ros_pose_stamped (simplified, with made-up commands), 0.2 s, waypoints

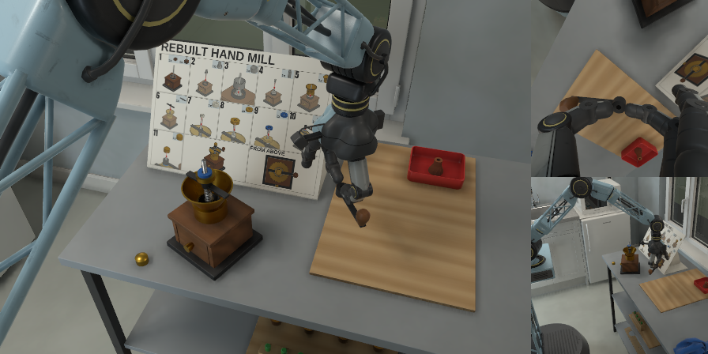R 789 -229 143, 1 0 -100, 77 64 1, 16, tips 0 -21 159, 30 95 176, 0 18 160, -30 107 171. Base. Camera 107 -351 769, 70 28 -66, 35 -94 -3
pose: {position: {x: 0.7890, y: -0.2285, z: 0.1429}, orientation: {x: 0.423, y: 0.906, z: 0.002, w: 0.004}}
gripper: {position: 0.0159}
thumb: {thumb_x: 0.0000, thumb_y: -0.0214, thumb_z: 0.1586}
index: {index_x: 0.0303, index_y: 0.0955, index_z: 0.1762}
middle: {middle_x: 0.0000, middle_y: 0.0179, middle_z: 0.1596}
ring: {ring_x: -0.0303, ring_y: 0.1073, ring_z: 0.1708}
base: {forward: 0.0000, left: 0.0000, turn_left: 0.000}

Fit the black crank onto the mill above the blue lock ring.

pose: {position: {x: 0.7576, y: -0.1496, z: 0.1970}, orientation: {x: 0.337, y: 0.942, z: 0.002, w: 0.000}}
gripper: {position: 0.0013}
thumb: {thumb_x: 0.0000, thumb_y: -0.0151, thumb_z: 0.1550}
index: {index_x: 0.0303, index_y: 0.0954, index_z: 0.1763}
middle: {middle_x: 0.0000, middle_y: 0.0075, middle_z: 0.1549}
ring: {ring_x: -0.0303, ring_y: 0.1059, ring_z: 0.1717}
base: {forward: -0.0003, left: 0.0000, turn_left: 0.000}
